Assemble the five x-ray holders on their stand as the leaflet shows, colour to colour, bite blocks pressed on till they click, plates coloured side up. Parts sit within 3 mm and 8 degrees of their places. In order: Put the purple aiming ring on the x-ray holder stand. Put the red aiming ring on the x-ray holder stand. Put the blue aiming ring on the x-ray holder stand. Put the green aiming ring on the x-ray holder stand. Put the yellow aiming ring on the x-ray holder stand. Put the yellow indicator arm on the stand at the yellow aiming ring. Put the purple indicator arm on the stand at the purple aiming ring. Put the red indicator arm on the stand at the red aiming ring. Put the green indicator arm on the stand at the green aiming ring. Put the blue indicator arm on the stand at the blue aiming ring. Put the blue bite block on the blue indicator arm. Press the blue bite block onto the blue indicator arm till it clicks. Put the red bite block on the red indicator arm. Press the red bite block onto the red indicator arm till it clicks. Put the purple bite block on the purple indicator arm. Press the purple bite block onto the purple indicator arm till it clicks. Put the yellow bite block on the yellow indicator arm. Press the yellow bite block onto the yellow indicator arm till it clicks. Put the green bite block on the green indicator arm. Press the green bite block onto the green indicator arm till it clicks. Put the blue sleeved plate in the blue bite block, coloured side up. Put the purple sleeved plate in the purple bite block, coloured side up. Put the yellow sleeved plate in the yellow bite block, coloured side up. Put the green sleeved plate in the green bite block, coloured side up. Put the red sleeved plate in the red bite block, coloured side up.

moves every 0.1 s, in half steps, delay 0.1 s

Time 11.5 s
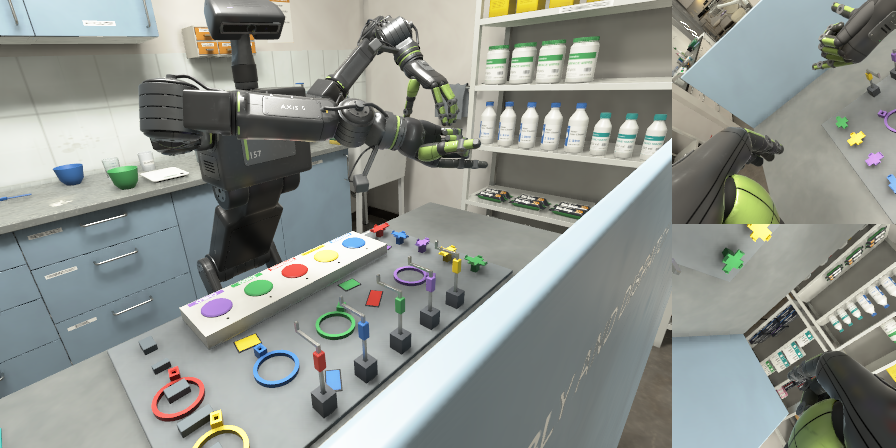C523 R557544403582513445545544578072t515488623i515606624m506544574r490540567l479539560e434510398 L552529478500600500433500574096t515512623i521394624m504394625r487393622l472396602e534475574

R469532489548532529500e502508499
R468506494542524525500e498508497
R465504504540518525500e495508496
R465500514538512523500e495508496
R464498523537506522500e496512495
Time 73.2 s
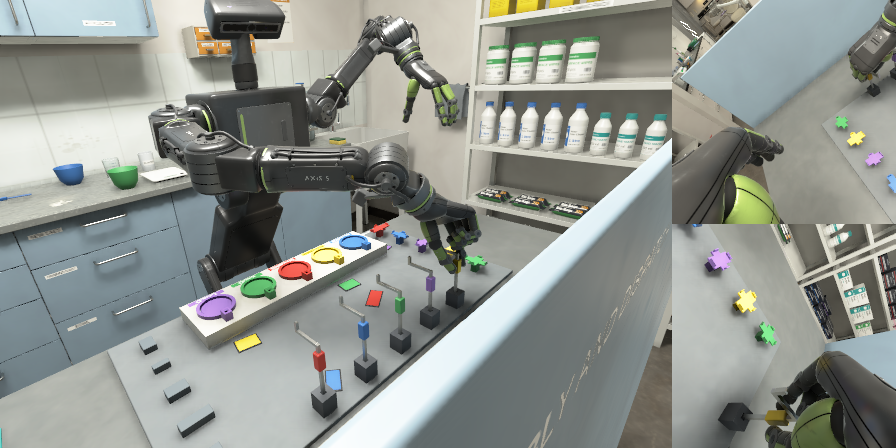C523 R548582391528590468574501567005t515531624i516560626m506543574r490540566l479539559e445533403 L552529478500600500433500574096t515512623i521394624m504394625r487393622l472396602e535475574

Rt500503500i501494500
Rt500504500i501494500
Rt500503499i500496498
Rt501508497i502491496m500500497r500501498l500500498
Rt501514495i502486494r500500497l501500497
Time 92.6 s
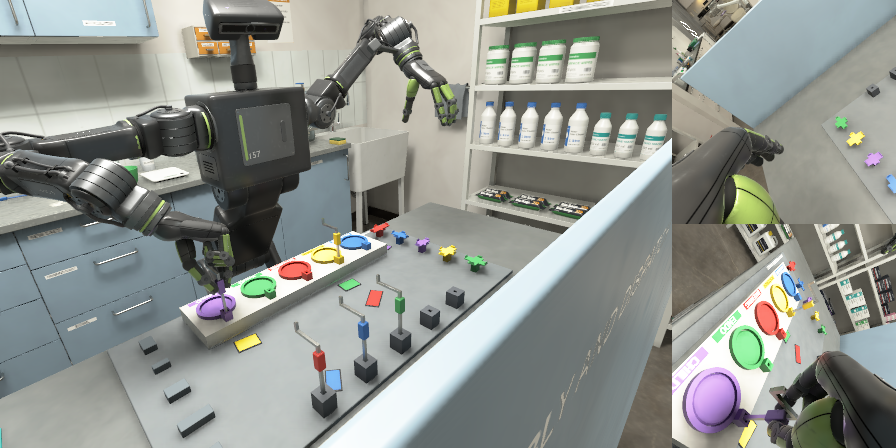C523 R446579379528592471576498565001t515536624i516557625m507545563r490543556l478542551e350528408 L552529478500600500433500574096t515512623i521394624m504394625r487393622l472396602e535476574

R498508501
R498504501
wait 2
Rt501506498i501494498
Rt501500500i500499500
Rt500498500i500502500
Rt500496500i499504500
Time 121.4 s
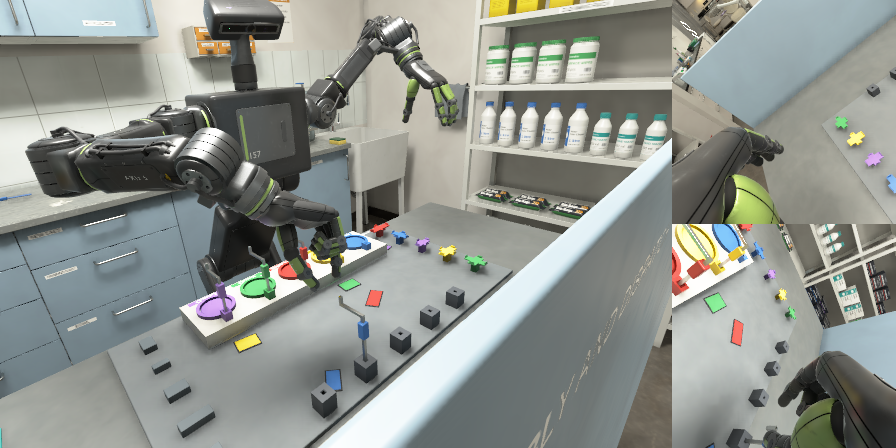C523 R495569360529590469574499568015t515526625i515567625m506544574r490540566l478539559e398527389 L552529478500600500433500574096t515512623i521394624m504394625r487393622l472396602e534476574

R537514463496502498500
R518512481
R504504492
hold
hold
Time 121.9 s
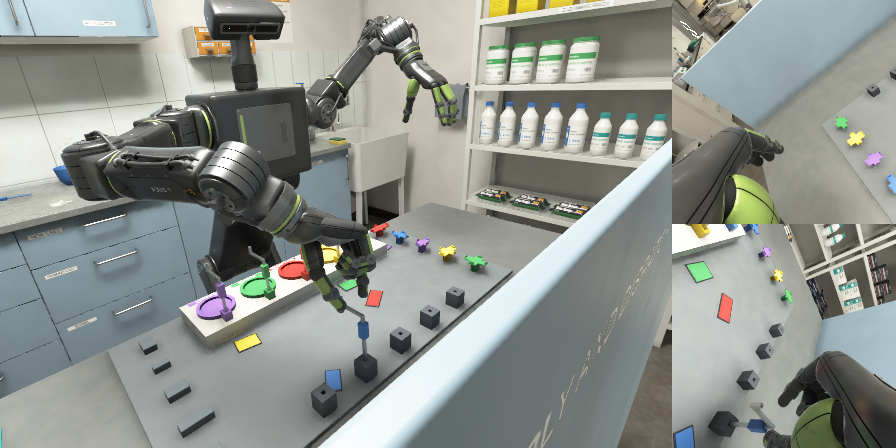C523 R500571355530590467574500567015t515526625i515567625m506544574r490540566l478539559e406528389 L552529478500600500433500574096t515512623i521394624m504394625r487393622l472396602e534475574

R505512496501500502500
R511526489502500503500
R513532487
R510528490
R505524494
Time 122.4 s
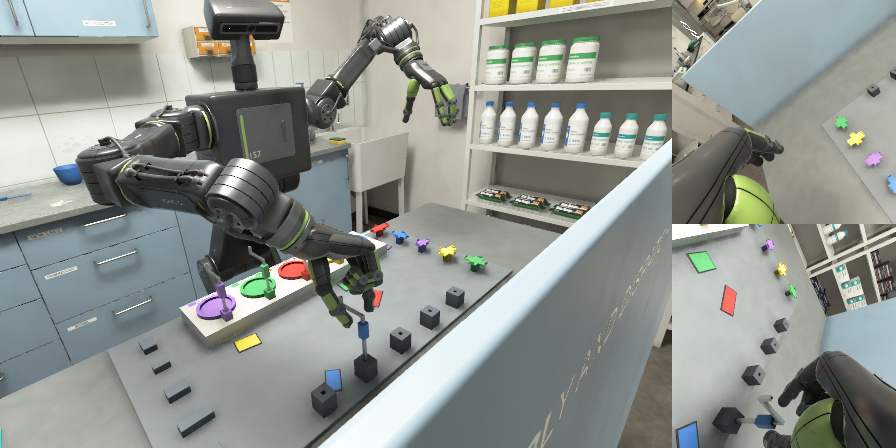C523 R503578352528591469574500567015t515526625i515567625m506544574r490540566l478539559e411532390 L552529478500600500433500574096t515512623i521394624m504394625r487393622l472396602e534475574

R504518495
R503514498
R503510498
hold
hold
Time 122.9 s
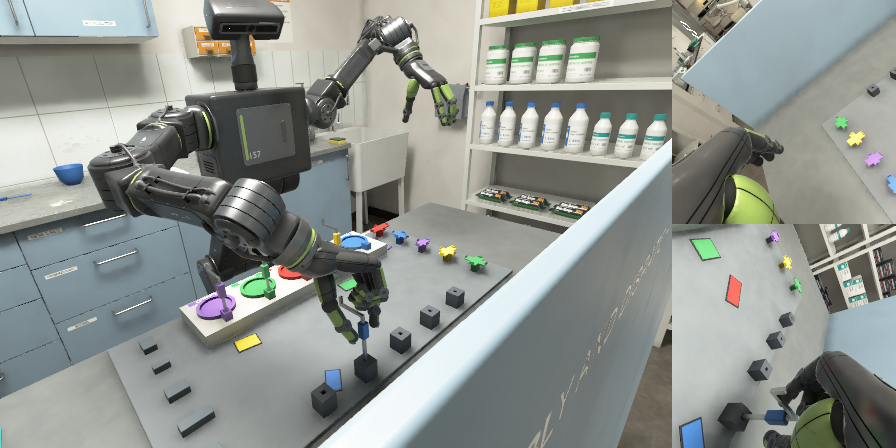C523 R504582351529590468574500567015t515526625i515567625m506544574r490540566l478539559e414534391 L552529478500600500433500574096t515512623i521394624m504394625r487393622l472396602e534475574

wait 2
Rt500506500i500496500
hold
Rt500506500i500496500
Rt500505500i500496500
Rt500505500i500496500
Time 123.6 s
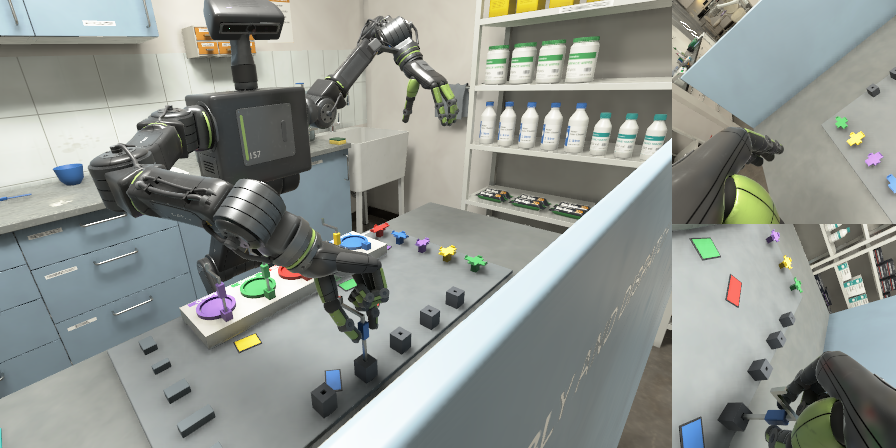C523 R504582351529590468574500567006t515532625i516563625m506544574r490540566l478539559e414534391 L552529478500600500433500574096t515512623i521394624m504394625r487393622l472396602e534475574

Rt500505500i500495500
Rt500505500i501495500
Rt500503499i500498499
Rt501508497i501493497m500500498r500500499l501500499
Rt501513495i502488495m500500497r500500497l501500497
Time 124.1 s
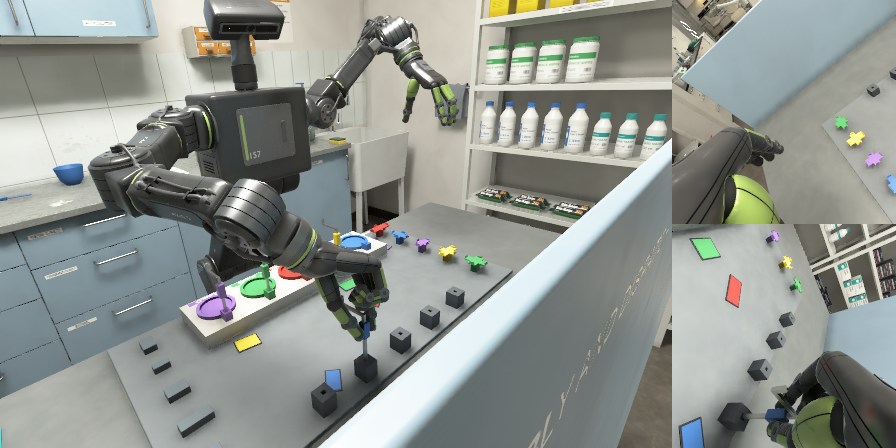C523 R504582351529590468574500567001t515536625i516560626m506544574r490540566l478539559e414534391 L552529478500600500433500574096t515512623i521394624m504394625r487393622l472396602e534475574

Rt501514495i502486495m500500497
Rm500500497r500500497l501500497
Rm500500497r500500497
Rm500500497l500500498
Rm500500497r500500497l500500498
R498496501
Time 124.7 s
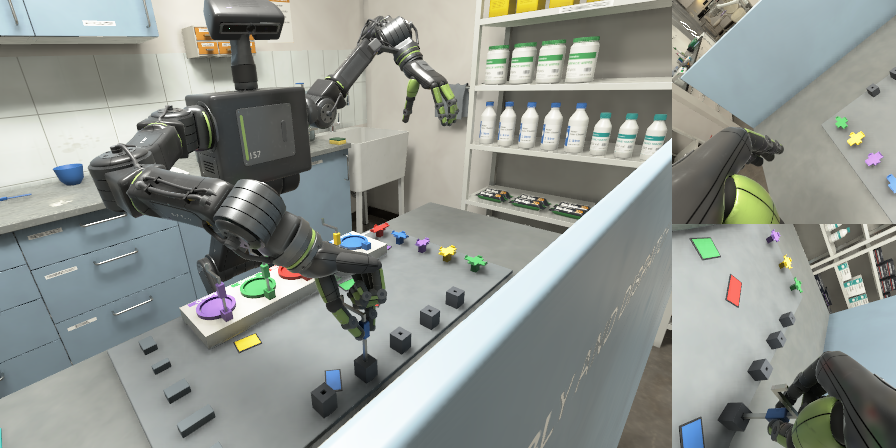C523 R504582351529590468574500567000t515537624i516559625m506544568r490540560l479539554e414534391 L552529478500600500433500574096t515512623i521394624m504394625r487393622l472396602e534475574

R500492500m500500497r500501497l500501498
R500478500
R498462501m500500497l500501498
R499452508m500500497r500501499l500501499e496470498
R501448517
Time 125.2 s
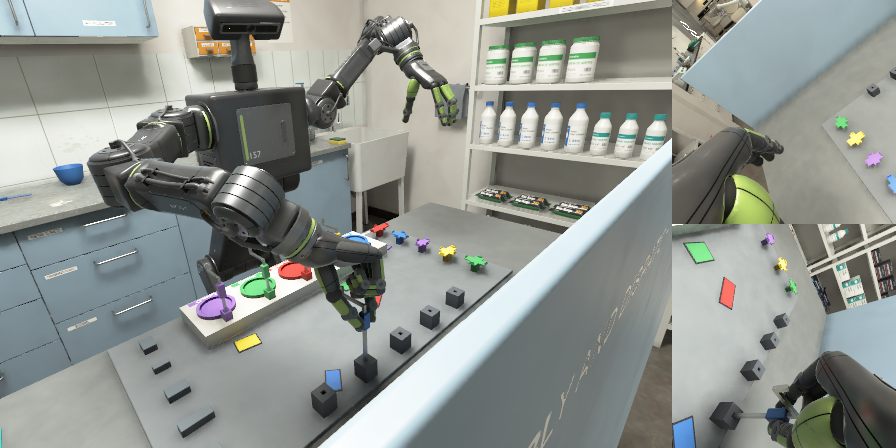C523 R504576351529590468574500567000t515537624i516559625m507545564r490541557l478541552e413530390 L552529478500600500433500574096t515512623i521394624m504394625r487393622l472396602e534476574

R501452544
R505462582r499501499l500501499
R509474609501500502500
R510480624
R511484628
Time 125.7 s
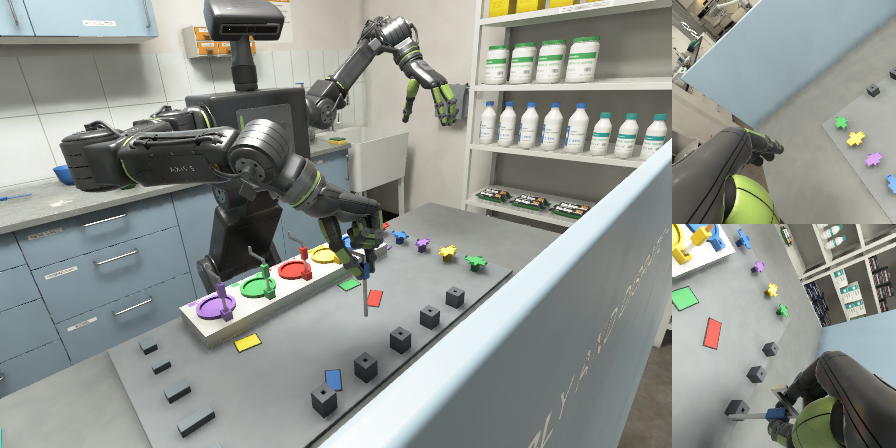C523 R506567373528591468574500567000t515537624i516559625m507545563r490542556l478542551e405524389 L552529478500600500433500574096t515512623i521394624m504394625r487393622l472396602e534476574

R509490629500500500500e488470501
R510490631
R510492631
R510494631
R509494629
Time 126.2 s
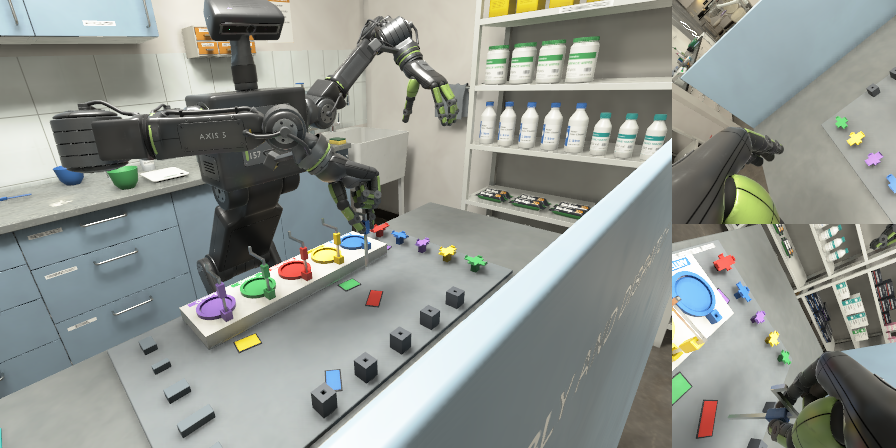C523 R509565408528590468574501567000t515537624i516559625m507545563r490542556l478542551e406517390 L552529478500600500433500574096t515512623i521394624m504394625r487393622l472396602e534476574

R508498625
R508500615
R506502596503500500500e553480512
R504502570e541486511
R500502543
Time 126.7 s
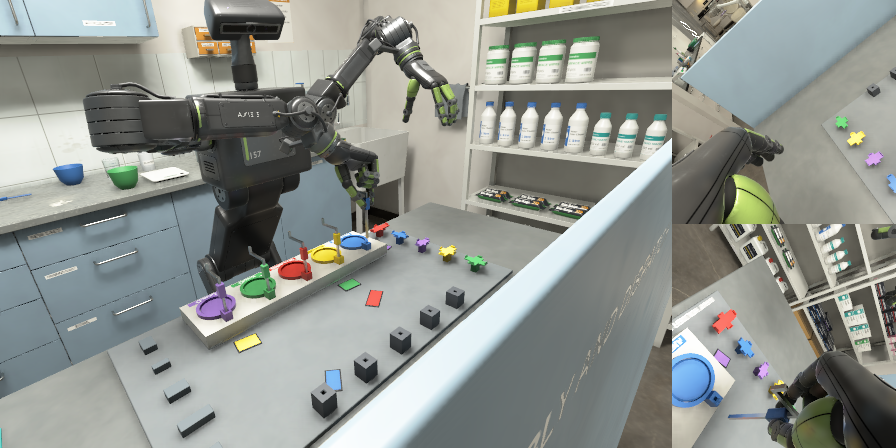C523 R512565435528591468574500567000t515537624i516559625m507545563r490542556l478542551e419511393 L552529478500600500433500574096t515512623i521394624m504394625r487393622l472396602e534475574

R499502518
hold
hold
hold
hold
hold
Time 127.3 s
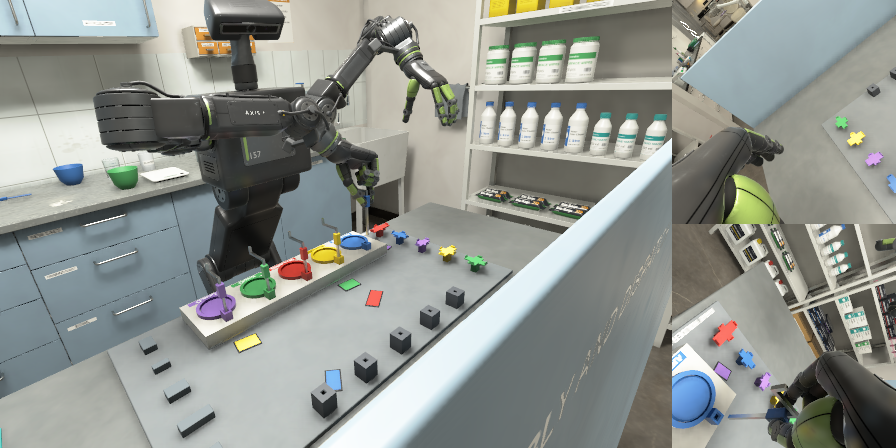C523 R512565438528591469574500567000t515537624i516559625m507545563r490542556l478542551e420512393 L552529478500600500433500574096t515512623i521394624m504394625r487393622l472396602e534476574

R494500499
R493504498503502500500
R493506498504502499500
R494506499504502499500
R494506499
R496506498503500500500
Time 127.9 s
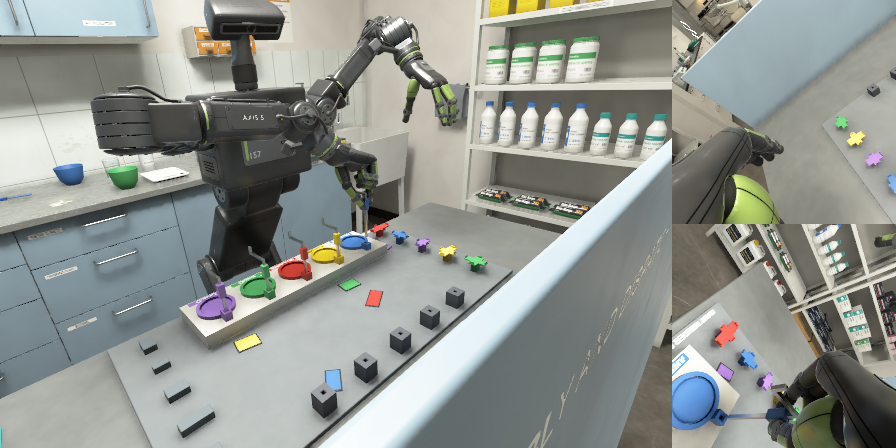C523 R511567437528592471575498566000t515537624i516559625m507545563r490542556l478542551e419513392 L552529478500600500433500574096t515512623i521394624m504394625r487393622l472396602e534476574

R496508498
R494508499
R496510501
R498510501
R498508501
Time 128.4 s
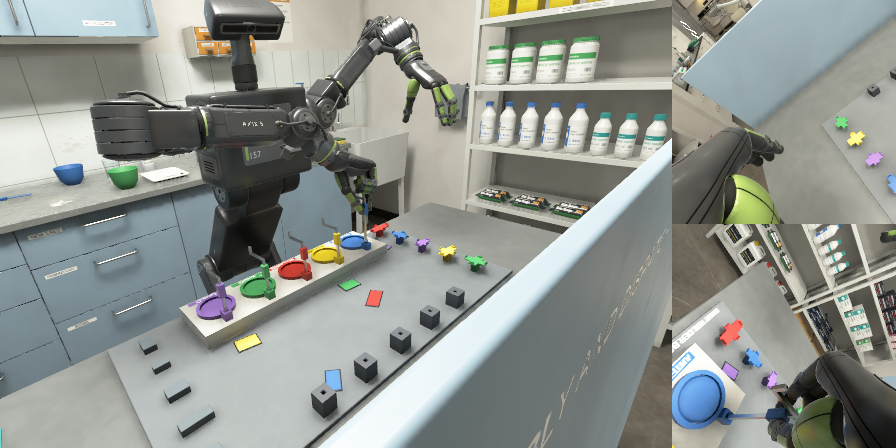C523 R511570437527592472575498566000t515537624i516559625m507545563r490542556l478542551e419516392 L552529478500600500433500574096t515512623i521394624m504394625r487393622l472396602e534476574

R497508500
R497510500
R497510500t502513495r500501500
R498510501
R498510501
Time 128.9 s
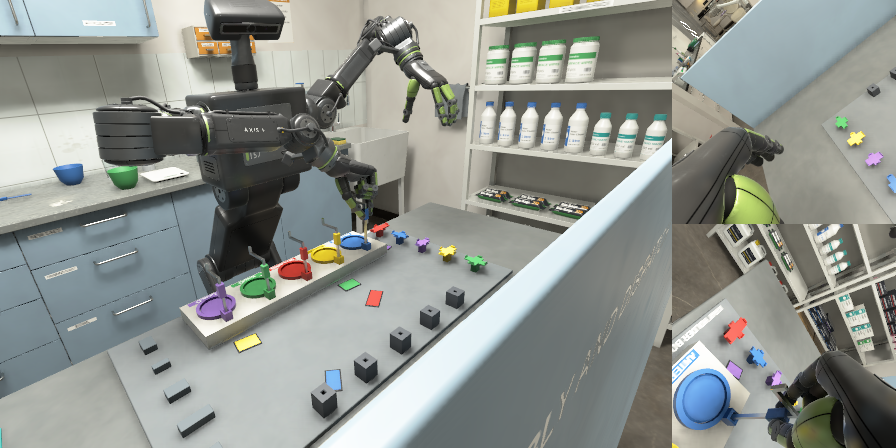C523 R511573437527592472575498566000t515537624i516559625m507545563r490543556l478542551e419517392 L552529478500600500433500574096t515512623i521394624m504394625r487393622l472396602e534476574

R497508500
R496508501
R496510501
R497498500
hold
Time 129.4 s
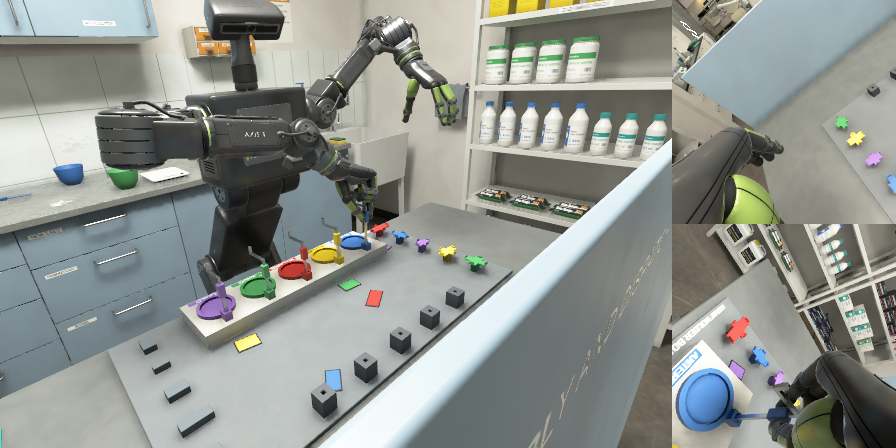C523 R511574437528592472575497566000t515537624i516559625m507545563r490543556l478542551e419518392 L552529478500600500433500574096t515512623i521394624m504394625r487393622l472396602e534476574

hold
hold
hold
hold
hold
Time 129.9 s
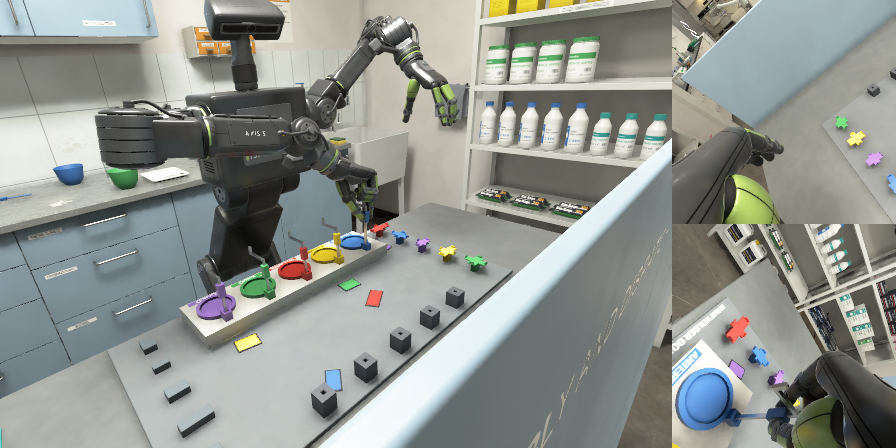C523 R511574437527592472575498566000t515537624i516559625m507545563r490543556l478542551e419518392 L552529478500600500433500574096t515512623i521394624m504394625r487393622l472396602e534476574

R498496501
R498494501
R498498501
R498504501
R498508501
R498510501
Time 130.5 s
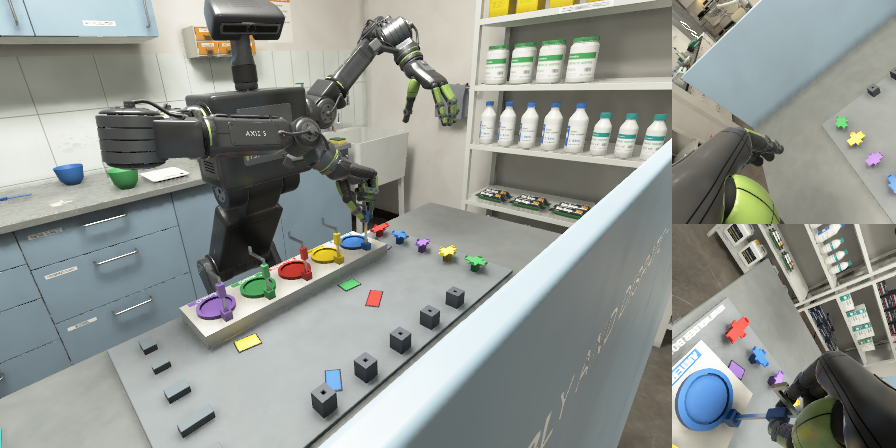C523 R511575437528592472575498566000t515537624i516559625m507545563r490543556l478542551e419519392 L552529478500600500433500574096t515512623i521394624m504394625r487393622l472396602e534476574

R497514500
R496498498
hold
hold
hold
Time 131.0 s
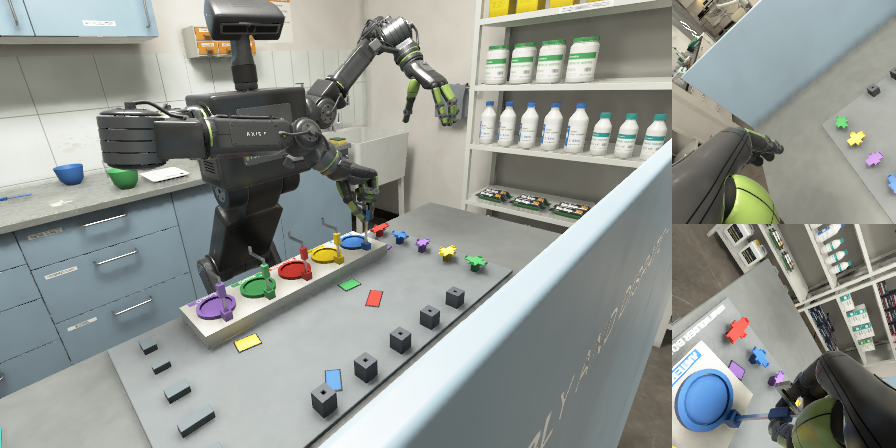C523 R512575437527592472575498566000t515538624i516559625m507545563r490543556l478542551e420519392 L552529478500600500433500574096t515512623i521394624m504394625r487393622l472396602e534476574

R497496502
hold
hold
R498494501
R500496500
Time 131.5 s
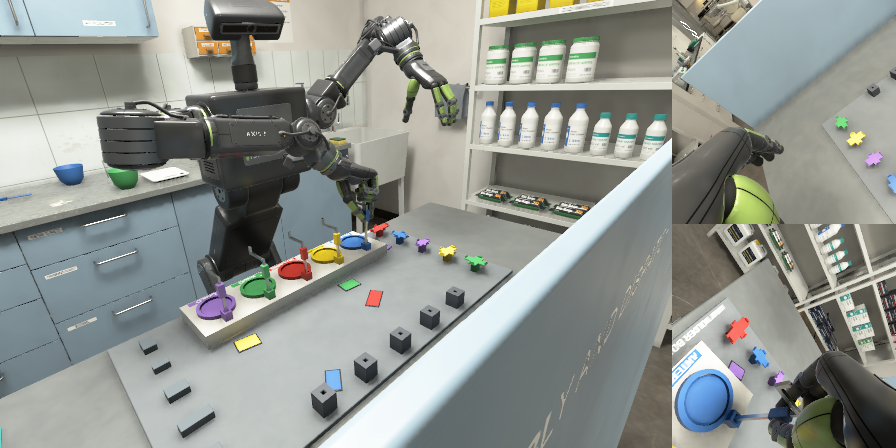C523 R512575438527592472575498566000t515538624i516559625m507545563r490543556l478542551e420518392 L552529478500600500433500574096t515512623i521394624m504394625r487393622l472396602e534476574

R500502500
R498508501
R496510501
R496510501
R497510500
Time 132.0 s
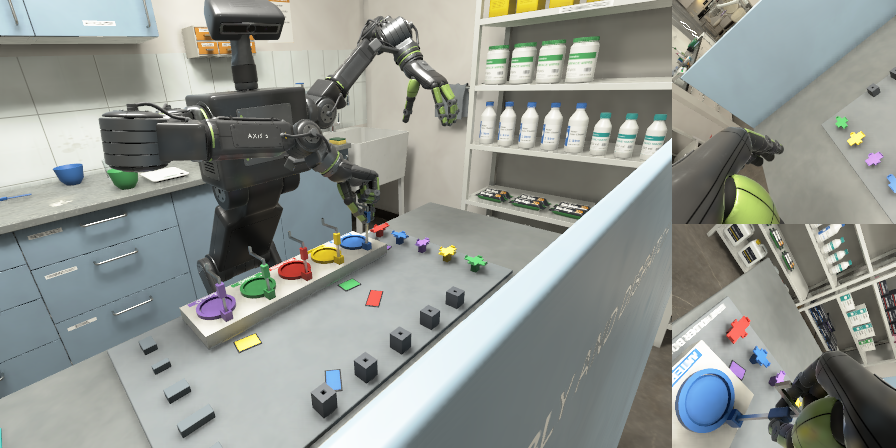C523 R512576438527592472575498566000t515538624i516559625m507545563r490543556l478542551e420520392 L552529478500600500433500574096t515512623i521394624m504394625r487393622l472396602e534476574

R498508501
R498508501
R497510500
R497510500
R497506500
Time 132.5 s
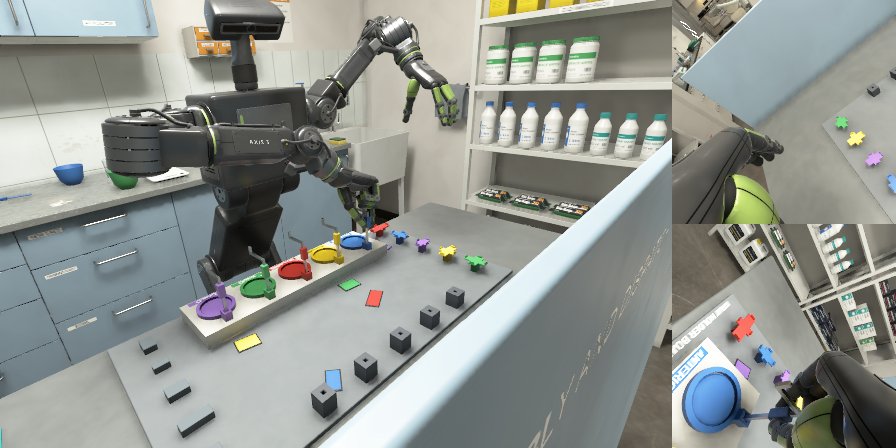C523 R512580438527592472575498566000t515538624i516559625m507545563r490543556l478542551e420522392 L552529478500600500433500574096t515512623i521394624m504394625r487393622l472396602e534476574

Rt503512496
hold
hold
Rt501506498i501493498
Rt499500500i500501500
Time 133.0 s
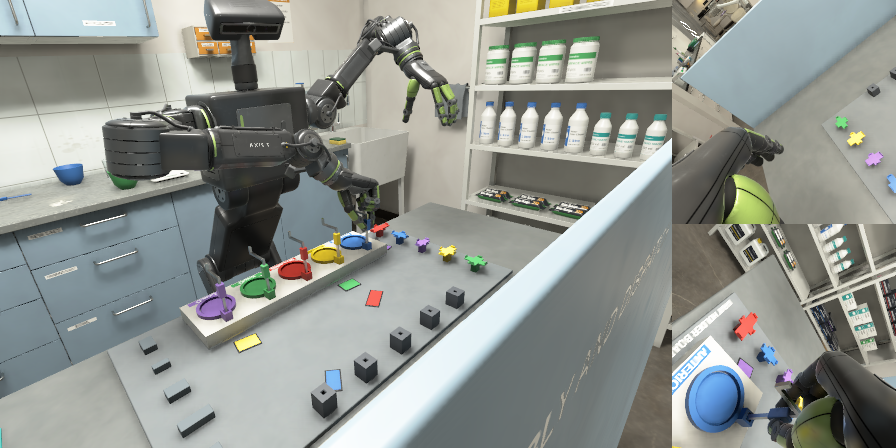C523 R512580438527592472575498566000t515537624i516559625m507545563r490543556l478542551e420522392 L552529478500600500433500574096t515512623i521394624m504394625r487393622l472396602e534476574

Rt500498500i500502500
Rt500496500i499504500
Rt500493500i499505500m500500502r500499502l500499501
Rm500497504r500500504l501497503
Rt500496500i500502500m500499507r500499504l500499504
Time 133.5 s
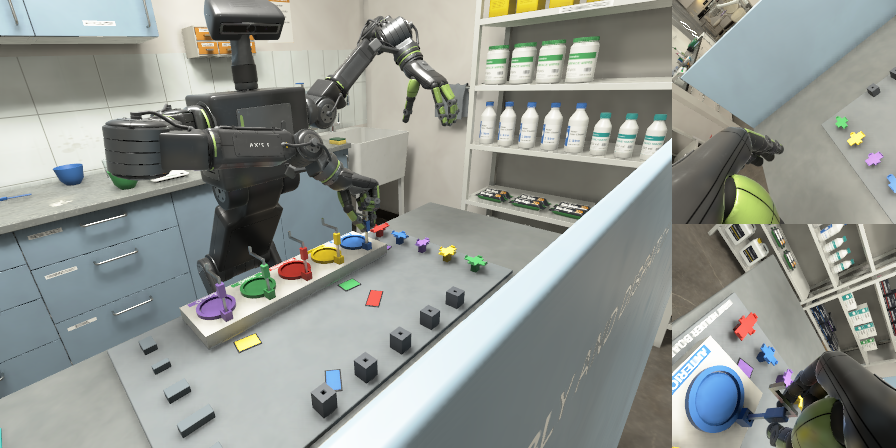C523 R512580438527592472575498566008t515531624i515564625m507544564r490542557l478541551e420522392 L552529478500600500433500574096t515512623i521394624m504394625r487393622l472396602e534476574

Rm500500504r500497504l501499503
Rm500500503r500498504l501499505
Rm500500502r500499505
Rm500500502r500501503l500500504
Rm500500502r500500502
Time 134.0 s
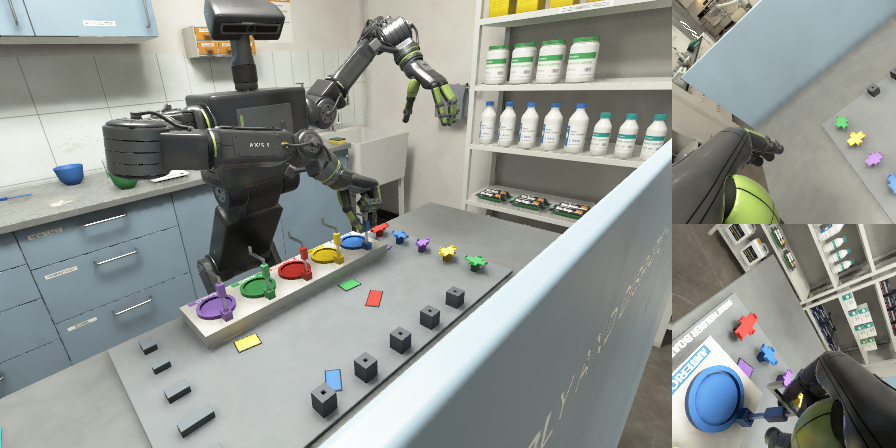C523 R512580438527592472575498566011t515529624i515566625m507543570r490540565l479539558e420522392 L552529478500600500433500574096t515512623i521394624m504394625r487393622l472396602e534476574

Rm500500502
R494490505t500490500i500509500m500500502
R489472509
R486458511m499501502
R484452512
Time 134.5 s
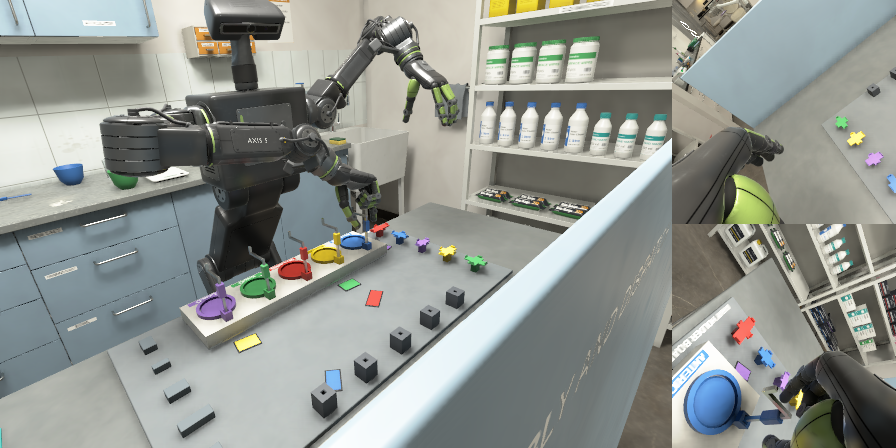C523 R510575439528592472575498566024t515520624i515574625m506543573r490540566l478539560e419520392 L552529478500600500433500574096t515512623i521394624m504394625r487393622l472396602e534476574

R487446515
R497432515504500502500e503456508
R520450523511500507500
R553496535518500517500
R573542542524498522500
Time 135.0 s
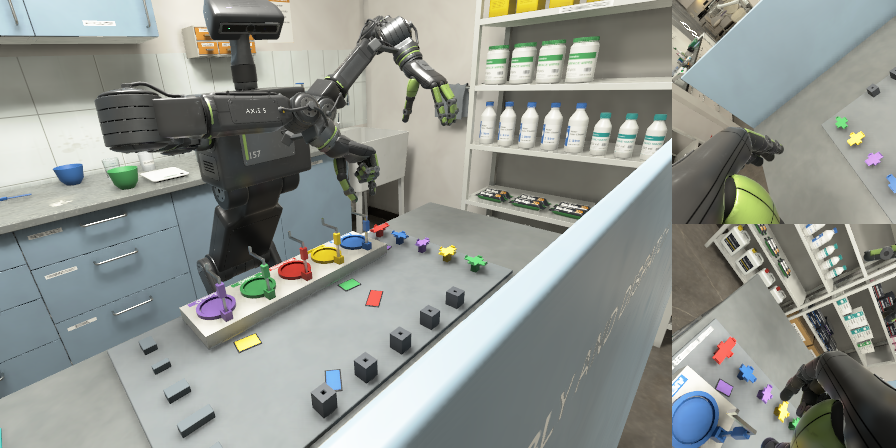C523 R514565445522595479575497566025t515519624i515575625m506543574r490540566l478539560e426513394 L552529478500600500433500574096t515512623i521394624m504394625r487393622l472396602e535475574

R577564541524498522500
R569568537523498520500
R560566535521500517500
R546556527517500512500e557550534
R529544518511500507500e538538526
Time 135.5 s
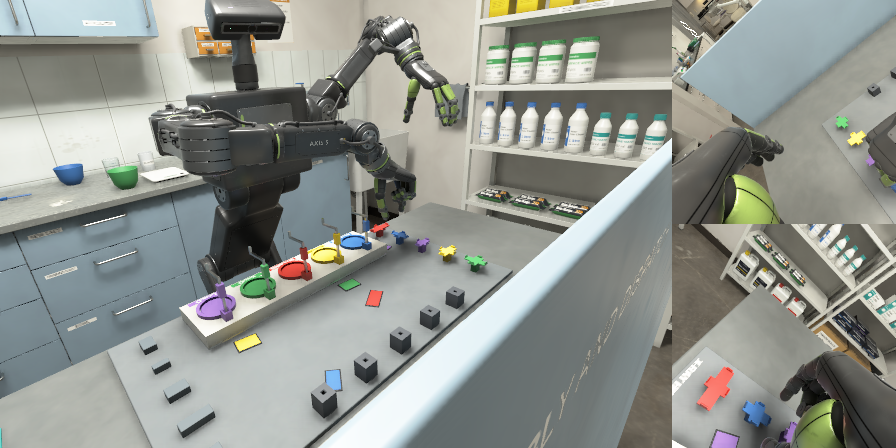C523 R532582456504600499575498566025t515519624i515575625m506543574r490540566l478539560e447527404 L552529478500600500433500574096t515512623i521394624m504394625r487393622l472396602e534475574

R515528509505500504500e519526515
R505512504e508512507
Re505502504
hold
hold
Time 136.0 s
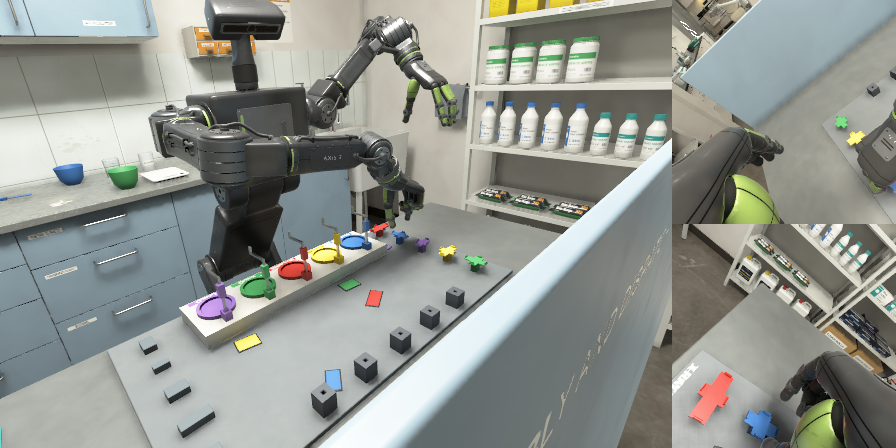C523 R534586457502600501575498566025t515519624i515575625m506543574r490540566l478539560e449530406 L552529478500600500433500574096t515512623i521394624m504394625r487393622l472396602e534475574

hold
hold
R496498498
hold
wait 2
R497514500
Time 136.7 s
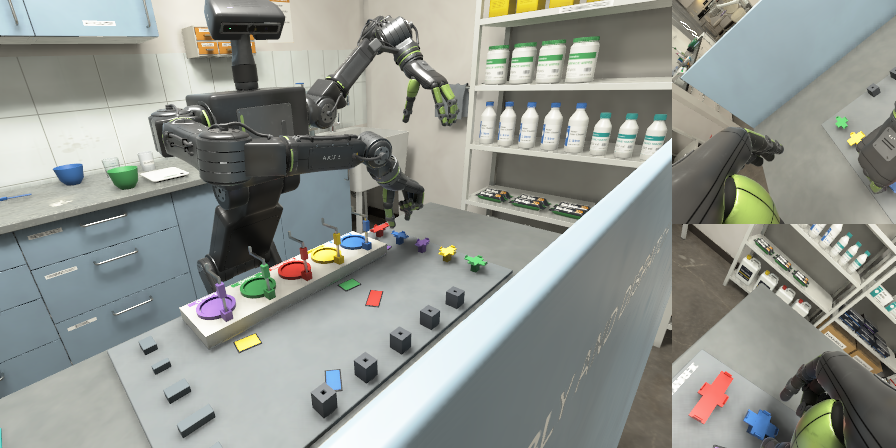C523 R534587457502600501575498566025t515519624i515575625m506543574r490540566l478539560e449530406 L552529478500600500433500574096t515512623i521394624m504394625r487393622l472396602e534475574

R497530500500498500500
R497536502
R497530502
R497522500
R497514500500500500500
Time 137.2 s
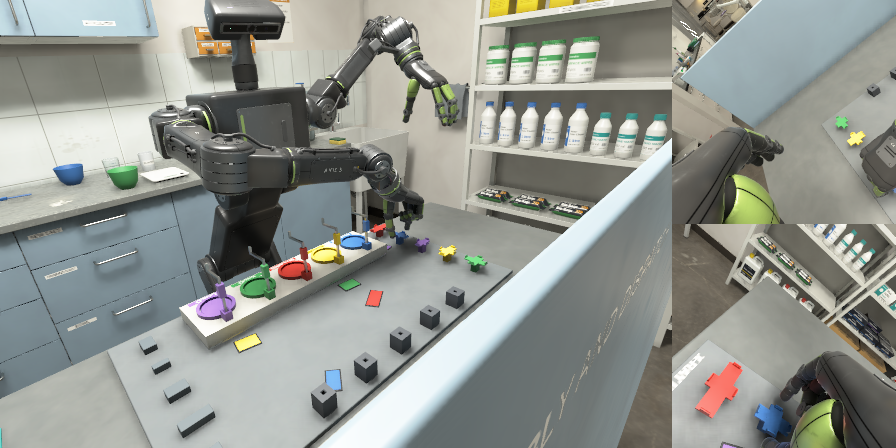C523 R534595457501600501574498567025t515519624i515575625m506543574r490540566l478539560e450535406 L552529478500600500433500574096t515512623i521394624m504394625r487393622l472396602e534475574

hold
hold
hold
Rt501505500i500496500
hold
Rt500504500i500495500
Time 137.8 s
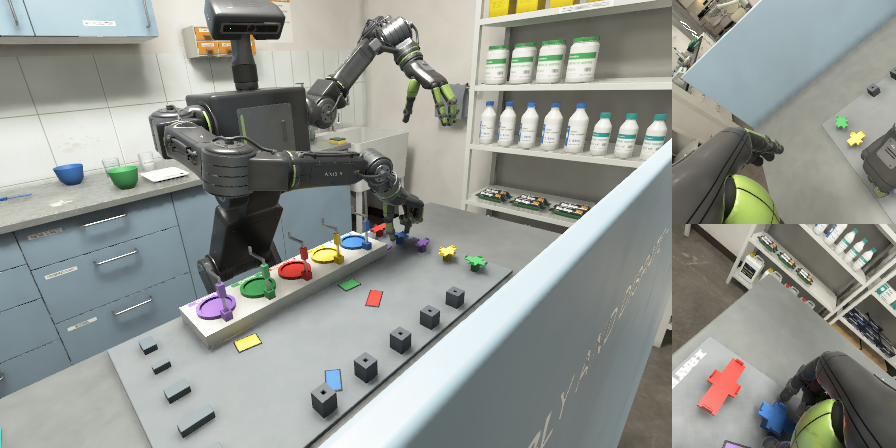C523 R534596457501600501574498567021t515522624i515572625m506543574r490540566l478539560e450536406 L552529478500600500433500574096t515512623i521394624m504394625r487393622l472396602e534475574

Rt500503500i500496500
Rt500503500i500496500
Ri500495500
Rt500503500
Rt499500500i499500500
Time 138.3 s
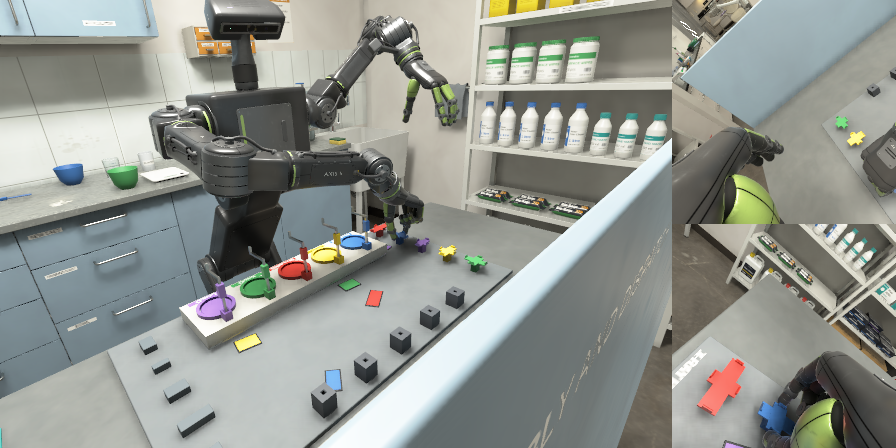C523 R534595457501600501574498567015t515525624i516567626m506543574r490540566l478539560e450536406 L552529478500600500433500574096t515512623i521394624m504394625r487393622l472396602e534475574

Rt500504499i500495498l501500499
Rt501509498i501490497m500500497r500500497l501500497
Rt501513497i502486496
Rt501513497m500500497r500500497l501500497
Rt501513497m500500497r500500497l501500498
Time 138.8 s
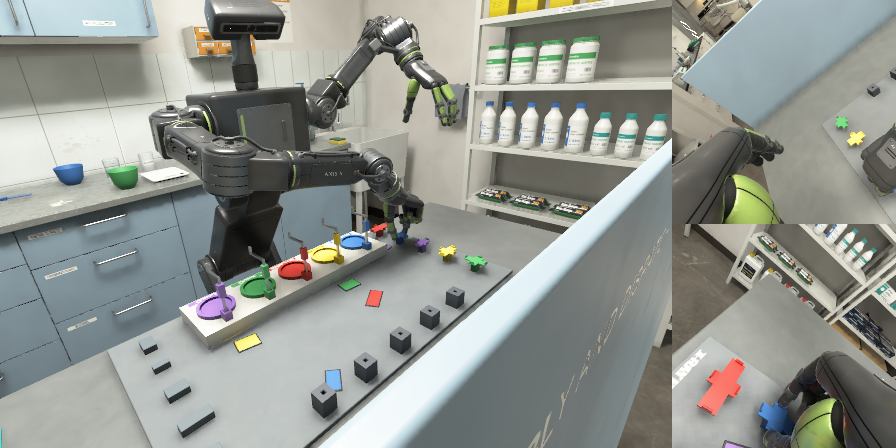C523 R534595457501600501574498567013t515526624i516565625m506544571r490540563l479539557e450536406 L552529478500600500433500574096t515512623i521394624m504394625r487393622l472396602e534475574

Rm500500497l500500498
Rm500500497r500500497l500500498
Rm500500497l500500498
Rm500500497r500501497l500501498
R497488500
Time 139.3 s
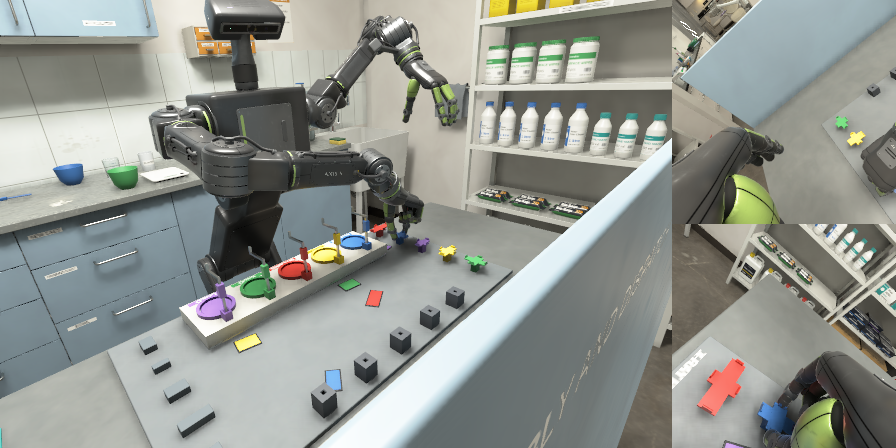C523 R534595457501600501574498567013t515526624i516565625m506544566r490540559l479540553e450536406 L552529478500600500433500574096t515512623i521394624m504394625r487393622l472396602e534475574

R497470500m500500497r500501498l500501498
R492452499e498466494
R479438496
R462426487m500501499r500501499l500501499
R444414480
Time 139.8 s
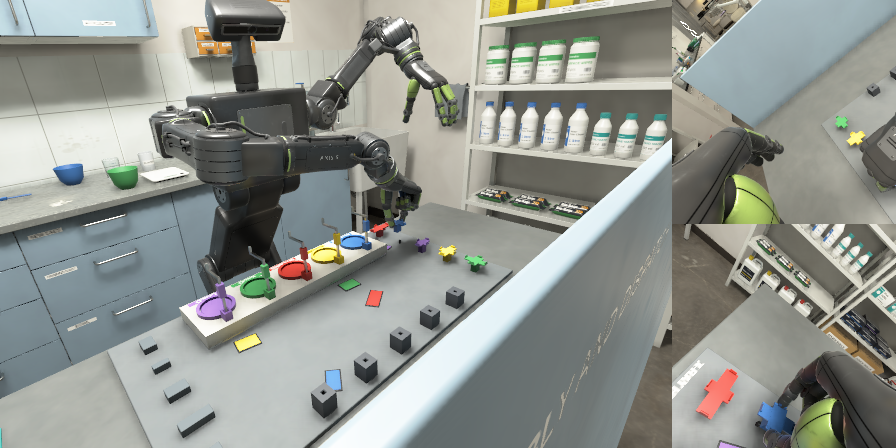C523 R530582456502600501574498567013t515526624i516565625m506544563r490541557l478541551e446528403 L552529478500600500433500574096t515512623i521394624m504394625r487393622l472396602e534476574

R429412474
R422414472r499502499e431452467
R422424472
R424434473
R434460477500500503500
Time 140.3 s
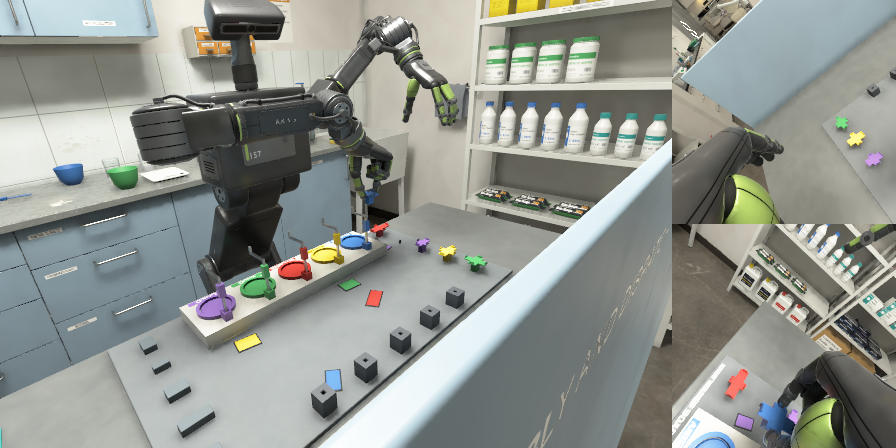C523 R511561448502600501574498567014t515526624i516565625m506545563r490543556l478542551e427517394 L552529478500600500433500574096t515512623i521394624m504394625r487393622l472396602e534476574

R451488482
R471504489
R488504497
hold
hold
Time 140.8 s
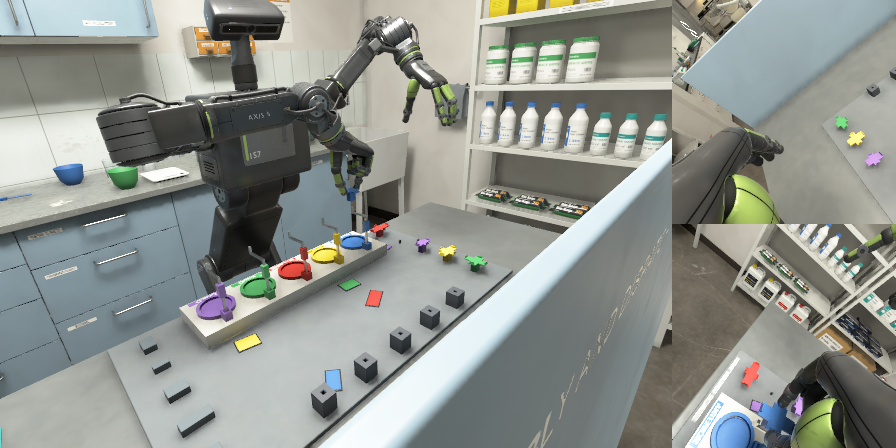C523 R504560446501600501575498567014t515526624i516565625m506545563r490543556l478542551e421517392 L552529478500600500433500574096t515512623i521394624m504394625r487393622l472396602e534476574

hold
hold
R498502501497500500500
R498506504496500501500
R499506506496500501500
R499506506496500501500
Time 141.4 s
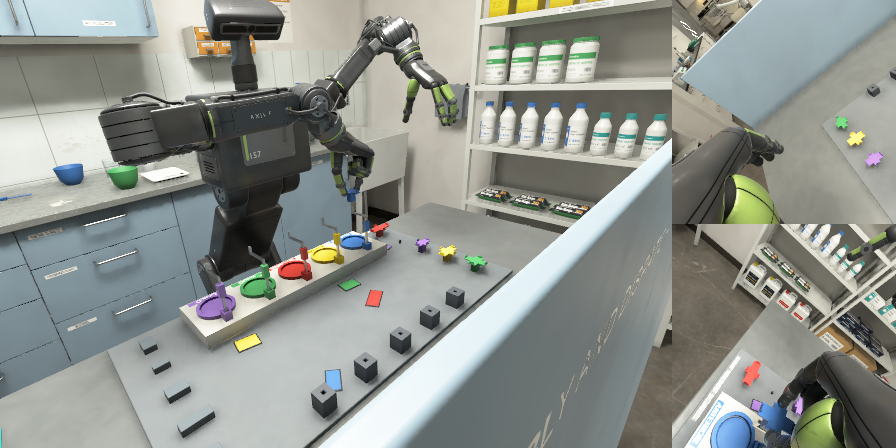C523 R504562446501600499575500567014t515526624i516565625m506545563r490543556l478542551e422517393 L552529478500600500433500574096t515512623i521394624m504394625r487393622l472396602e534476574

R499506506496500501500
R498506504496500501500
R498508504
R497508502e505492504
R496508501e501496502
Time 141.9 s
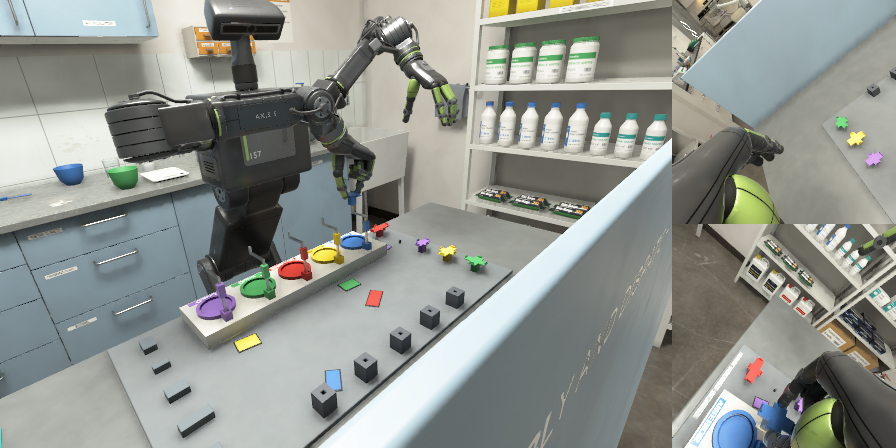C523 R505564447500600496575503567014t515526624i516565625m506545563r490543556l478542551e424515393 L552529478500600500433500574096t515512623i521394624m504394625r487393622l472396602e534476574

R497508500e503506500
R497510500
R497510500t501514496i501489497
R497510500
R497506500
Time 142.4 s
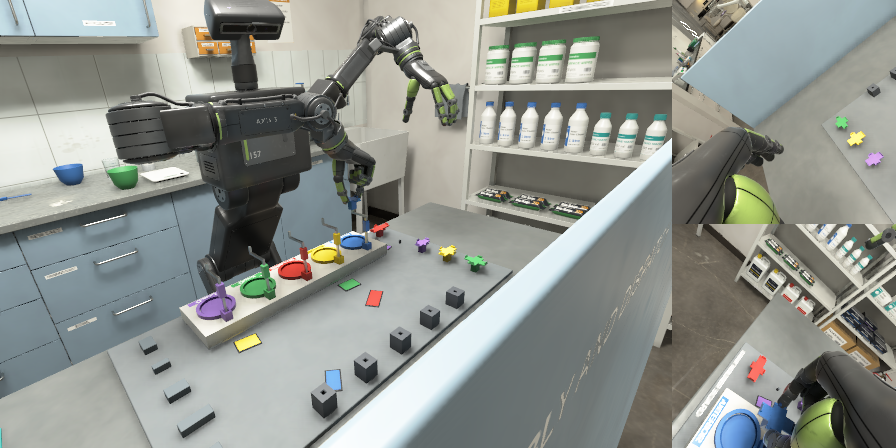C523 R505567447500600496574503567013t515527624i515566625m506545563r490543556l478542551e424517393 L552529478500600500433500574096t515512623i521394624m504394625r487393622l472396602e534475574

hold
hold
Rt501509498i502490498
R497500500t500503499i500497499
Rt500499500i500501500
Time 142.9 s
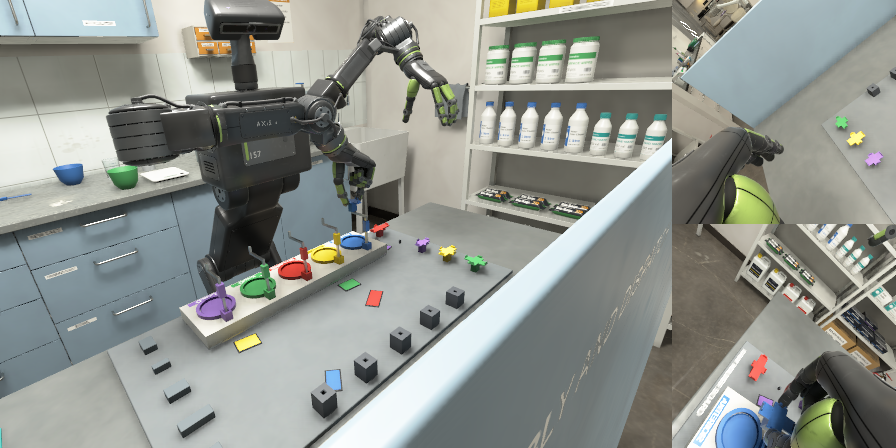C523 R505568447500600496574503567014t515527624i515567625m506545563r490543556l478542551e424517393 L552529478500600500433500574096t515512623i521394624m504394625r487393622l472396602e534475574

Rt500497500i500503500
Rt500497500i500503500
hold
Rt500498500i500502500m500499503r500499502l500499501
Ri500502500m500499506r501496503l501497503
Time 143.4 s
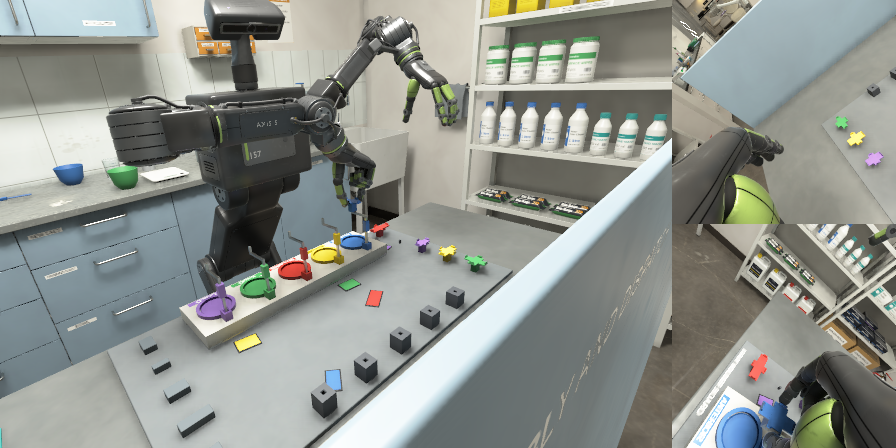C523 R505568447500600496575503567019t515523624i515570625m506544563r490543556l478542551e424518393 L552529478500600500433500574096t515512623i521394624m504394625r487393622l472396602e534475574

Rt500498500m500500506r500499505l500499504
Rm500500506r500499504l501499503
Rm500500505r500501505l501500506
R497494500m500499504
R497488500m500500502r500500503
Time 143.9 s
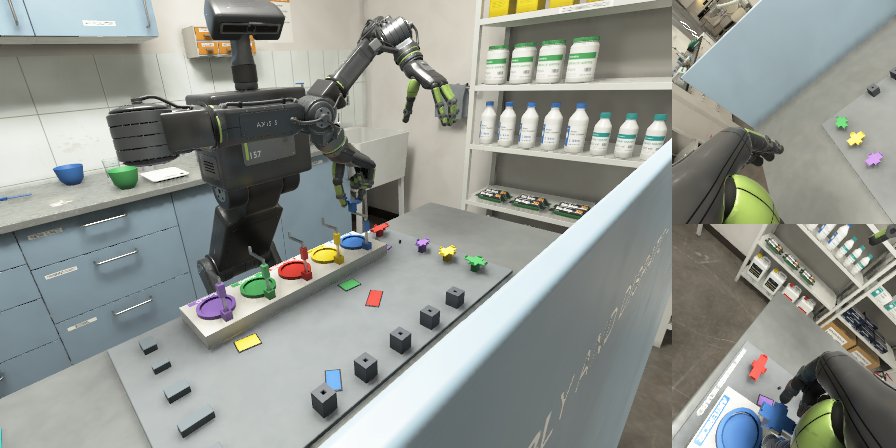C523 R505568447500600496574503567021t515522624i515572625m506543573r490541563l479539558e424517393 L552529478500600500433500574096t515512623i521394624m504394625r487393622l472396602e534475574

R496480501m500500502r500500502l500500501
R494476499502500496500t500500501
Rr500499501
R496494498
hold
